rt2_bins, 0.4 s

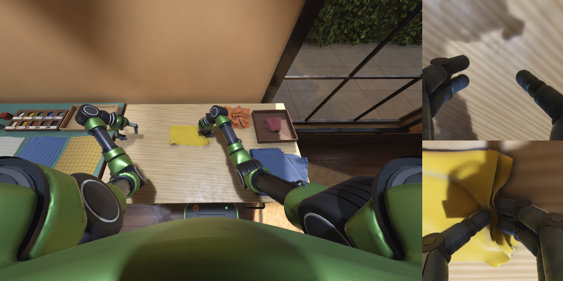R 571 33 816, 0 1 -100, 0 -100 -1, 4, tips 0 -10 143, 12 11 145, -12 11 145. L 520 479 907, 0 0 -100, 53 -85 0, 50, tips 0 34 145, 12 -33 147, -12 -33 147. Base. Head 0 62. Camera 98 2 1625, 47 0 -88, 0 -100 0

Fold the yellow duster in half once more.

0 128 129 129 128 128 128 255 128 139 123 128 119 125 128 120 125 128 128 128 128 128 128 153 128 128 128 128 128 128 128 128 128 128 128 128 128 128
